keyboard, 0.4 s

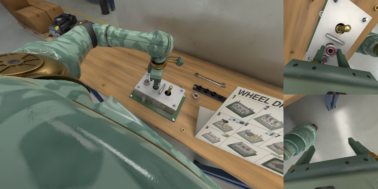R 445 409 -355, 1 100 -1, 77 -1 -64, 110. L 83 406 305, 10 99 -3, -29 0 -96, 40. Base. Head 40 60. Camera 539, 0 87 50, 100 0 0

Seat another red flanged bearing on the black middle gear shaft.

L> f11 x10
